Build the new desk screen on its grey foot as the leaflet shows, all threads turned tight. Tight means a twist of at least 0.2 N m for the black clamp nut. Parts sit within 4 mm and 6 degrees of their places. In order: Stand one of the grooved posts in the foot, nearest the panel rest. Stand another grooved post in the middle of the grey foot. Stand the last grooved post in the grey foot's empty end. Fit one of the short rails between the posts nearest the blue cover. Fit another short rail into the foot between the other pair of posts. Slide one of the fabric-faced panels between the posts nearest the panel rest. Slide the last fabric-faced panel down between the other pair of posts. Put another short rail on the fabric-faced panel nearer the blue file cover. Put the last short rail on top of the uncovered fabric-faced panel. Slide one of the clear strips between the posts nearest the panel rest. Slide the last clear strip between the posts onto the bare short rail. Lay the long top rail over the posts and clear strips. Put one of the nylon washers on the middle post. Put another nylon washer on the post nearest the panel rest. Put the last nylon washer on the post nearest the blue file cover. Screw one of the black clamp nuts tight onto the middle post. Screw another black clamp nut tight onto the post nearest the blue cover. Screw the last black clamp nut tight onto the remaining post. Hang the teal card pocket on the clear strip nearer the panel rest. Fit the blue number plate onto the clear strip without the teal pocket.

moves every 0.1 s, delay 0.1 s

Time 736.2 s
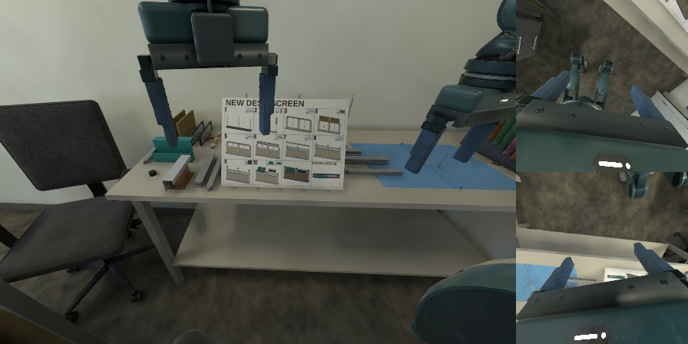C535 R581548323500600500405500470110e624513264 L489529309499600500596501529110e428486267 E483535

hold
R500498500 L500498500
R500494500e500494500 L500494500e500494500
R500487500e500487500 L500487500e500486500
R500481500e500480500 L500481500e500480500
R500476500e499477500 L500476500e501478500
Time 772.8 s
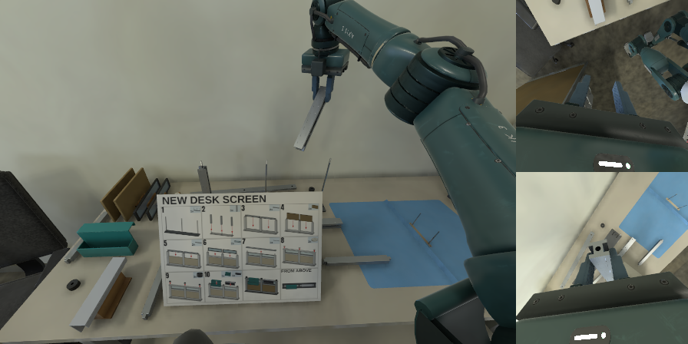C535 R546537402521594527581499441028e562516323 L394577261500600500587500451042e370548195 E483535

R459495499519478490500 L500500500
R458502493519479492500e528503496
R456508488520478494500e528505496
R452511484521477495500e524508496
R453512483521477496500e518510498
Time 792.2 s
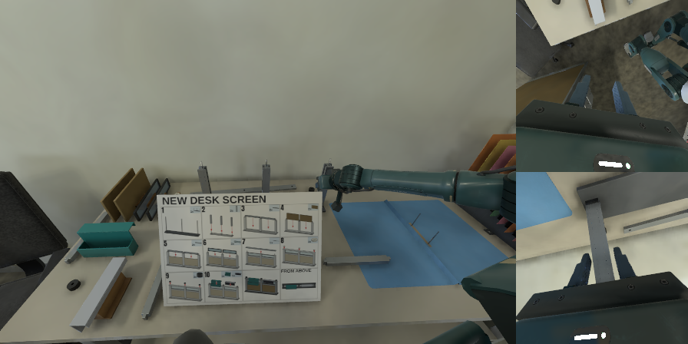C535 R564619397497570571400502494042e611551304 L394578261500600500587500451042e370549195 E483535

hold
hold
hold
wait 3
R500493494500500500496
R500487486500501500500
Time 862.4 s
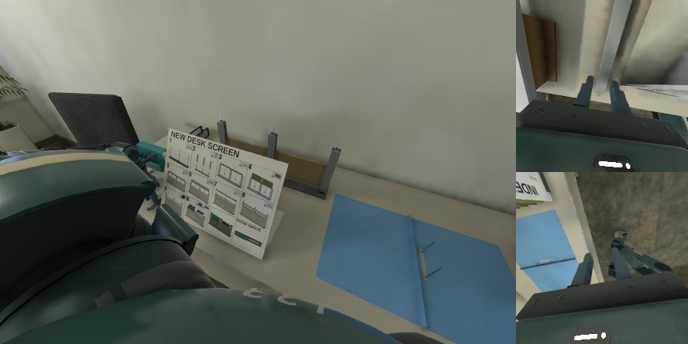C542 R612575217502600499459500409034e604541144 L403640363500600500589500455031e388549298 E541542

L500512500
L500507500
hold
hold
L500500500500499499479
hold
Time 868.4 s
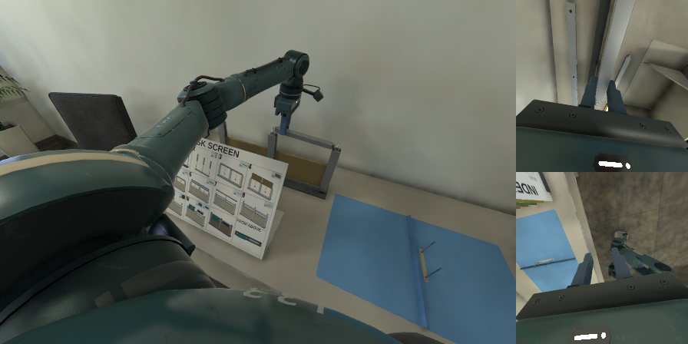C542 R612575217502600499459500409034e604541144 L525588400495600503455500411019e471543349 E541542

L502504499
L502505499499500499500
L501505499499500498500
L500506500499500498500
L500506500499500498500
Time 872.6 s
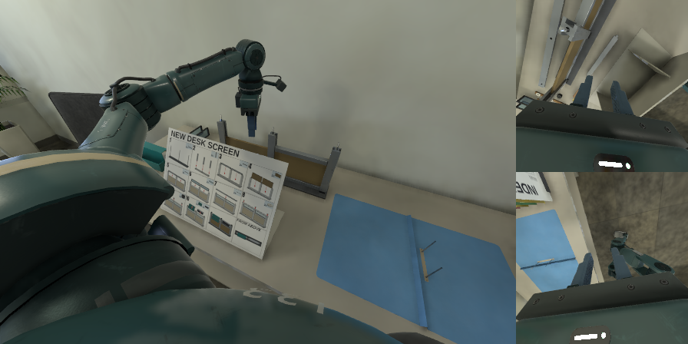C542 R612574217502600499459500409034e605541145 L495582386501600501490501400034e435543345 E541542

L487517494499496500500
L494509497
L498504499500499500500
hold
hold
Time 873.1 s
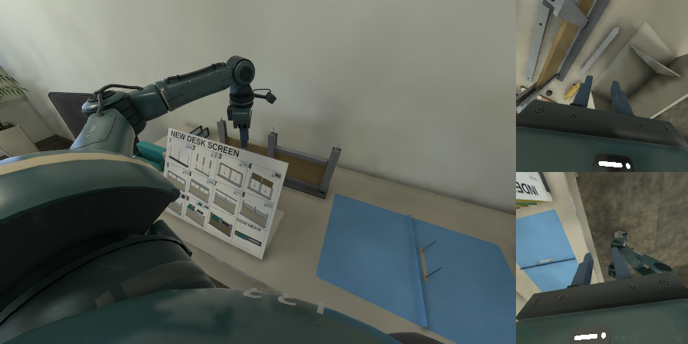C542 R612574217502600499459500409034e605541145 L490589383501600500496500400034e428545342 E541542

hold
B498502497
B495505492
B492510485
B489514479
B485518473
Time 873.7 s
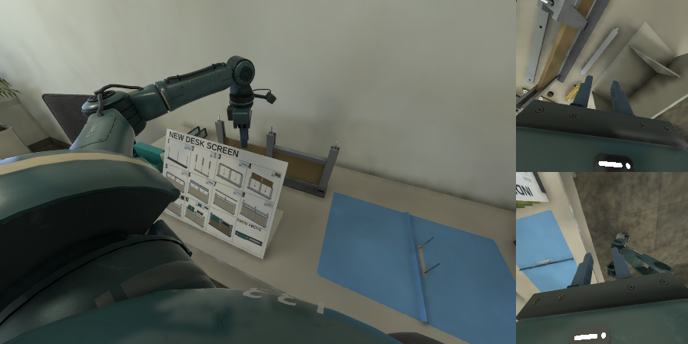C542 R612575217502600499459500409034e606541145 L490589384501600500496500400034e428545342 E541542

B482521468
B479524463
B477528457
B475531453
B473534449
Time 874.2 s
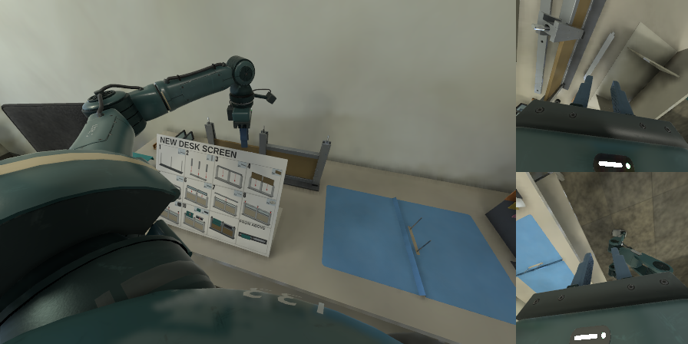C542 R612575217502600499459500409034e604541145 L490589384501600500496500400034e428545342 E541542

B471536446
B469538443
B468540440
B468541439
B467543437
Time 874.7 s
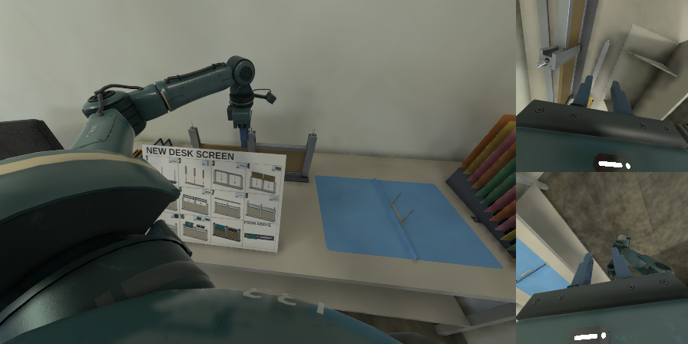C542 R612574217502600500459500409034e609541147 L490589384501600500496500400034e428545341 E541542

L500500500 B466543436
B467542436
B467542436
B468541439
B468540441
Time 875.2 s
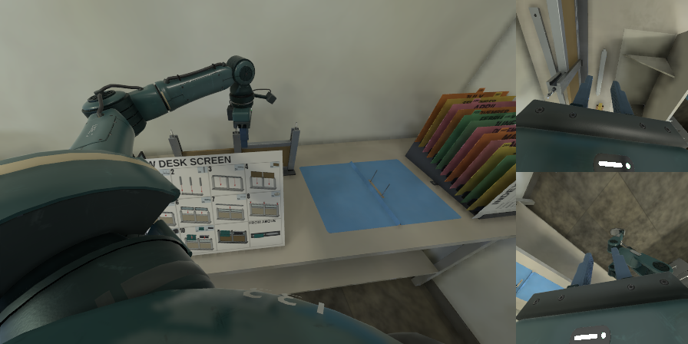C542 R612575217502600500459500409034e609541147 L490589383501600500496500400034e428545341 E541542

B470538443
B471536446
B473533450
B475530454
B478527458
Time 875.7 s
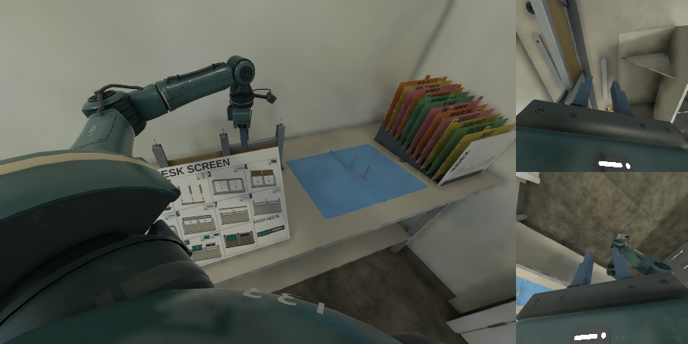C542 R612574217502600500459500409034e608541146 L490589383501600500496500400034e428545341 E541542

B480524463
B483521469
B486517475
B489512481
B493508486
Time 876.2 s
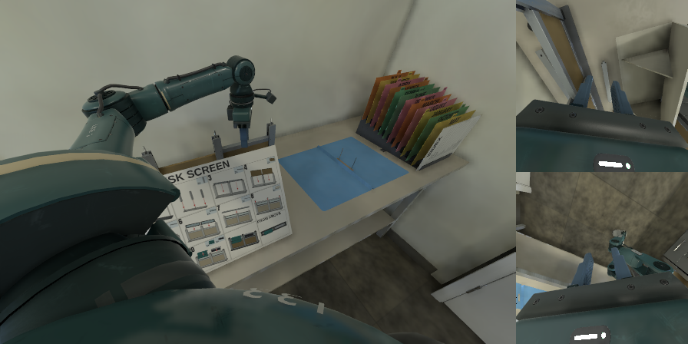C542 R612574217502600500459500409034e606541145 L490589383501600500496500400034e428545342 E541542

B496504492
hold
hold
hold
hold
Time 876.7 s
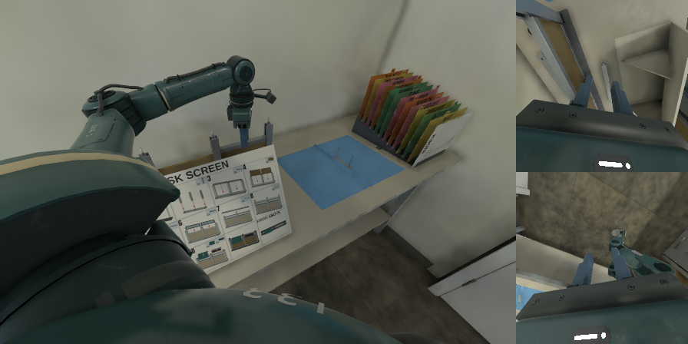C542 R612574217502600499459500409034e604541145 L490589383501600500496500400034e428545342 E541542

hold
L495505498500498500504
L490512495500496500500
L482521492500494500500
L475529489500492500500
L469536487500490500500
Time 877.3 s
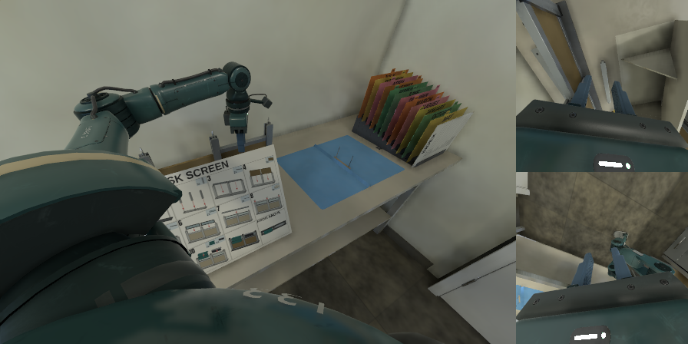C542 R612574217502600499459500409034e605541145 L485595381501600500502500400038e420546338 E541542

L465540485500488500500
L464541484500488500500
L463542483500487500500
L463542484500487500500
L464541484500488500500
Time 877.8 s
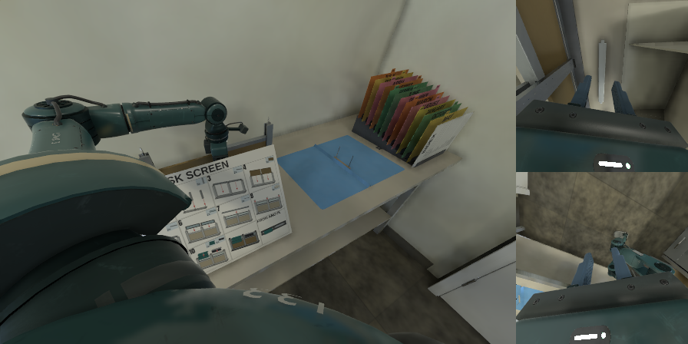C542 R612574217502600499459500409034e605541145 L469614374501600500522500402038e409545330 E541542

L469537486500490500500
L474533489500492500500
L485525494499495500500
L493518497
L499510499500499500500
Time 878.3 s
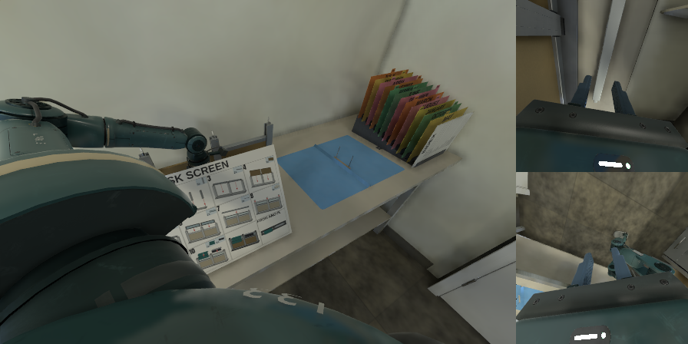C542 R612574217502600499459500409034e605541145 L454632368501600500538500407038e403542324 E541542

hold
hold
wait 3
L501500500
hold
hold
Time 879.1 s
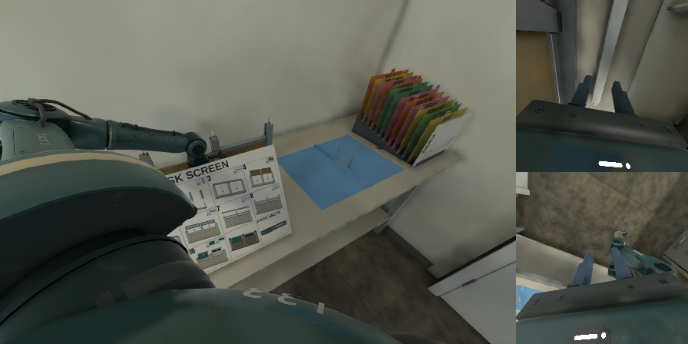C542 R612574217502600499459500409034e605541145 L454635367501600500538500408038e404543324 E541542

hold
L500506501
L500513501
L499517500500500501500
L499516500
L500514500
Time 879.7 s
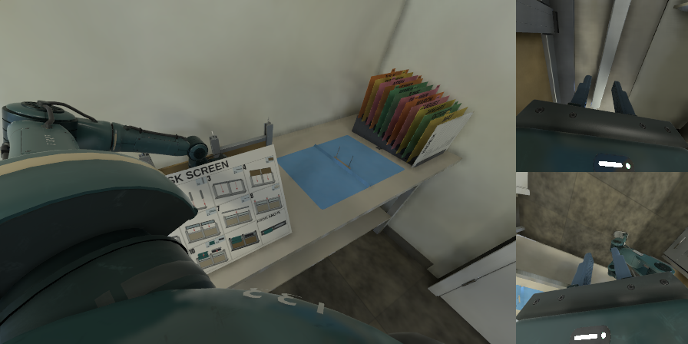C542 R612574217502600499459500409034e605541144 L454639368501600500538500408038e405544326 E541542

L500511500
L500507500
hold
hold
L500500500500500500471
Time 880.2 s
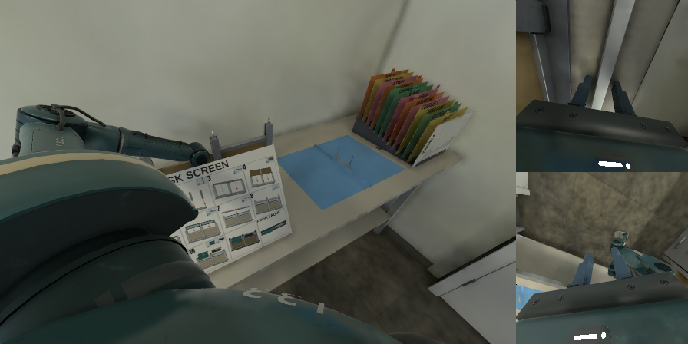C542 R612574217502600499459500409034e605541145 L454644368500600500538500408038e406546327 E541542

hold
hold
hold
hold
hold
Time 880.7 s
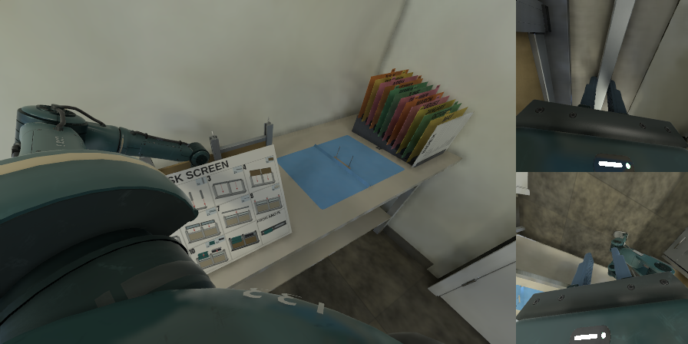C542 R612574217502600499459500409034e605541145 L454644368500600500538500408019e406546327 E541542

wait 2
L500491500
L500482500
L499474501
L497469501
L494462503
L489455506500499499500
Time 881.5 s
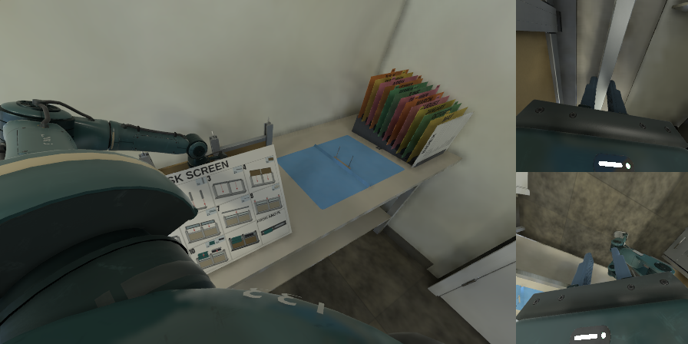C542 R612574217502600499459500409034e605541144 L453632368500600500538500408019e402541323 E541542

L486449507e485488482
L483445508501499499500e486491481
L482443509501498498500
L480443510
L478444512500498499500
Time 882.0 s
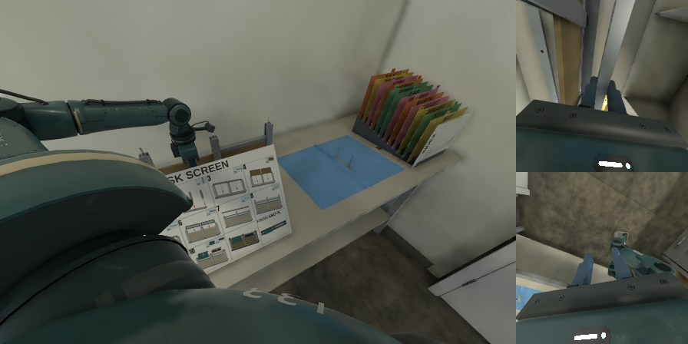C542 R612574217502600499459500409034e605541145 L446608372502600501540500408019e397537315 E541542

L475447514501498498500
L471455515501497498500
L469465515501497498500
L476487512
L485506508501499499500
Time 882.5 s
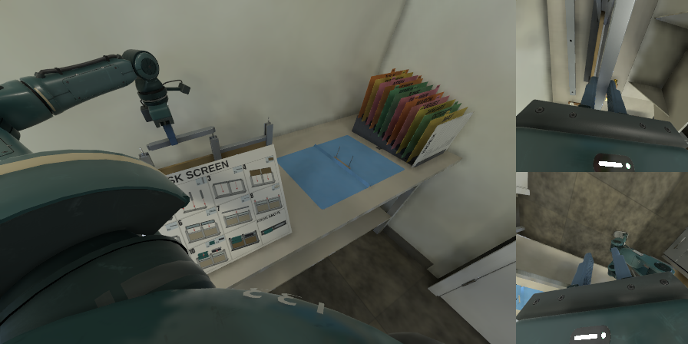C542 R612574217502600499459500409034e605541145 L433583379506600503544500410019e394535311 E541542

L494517504
L498516501
L500510500
hold
hold
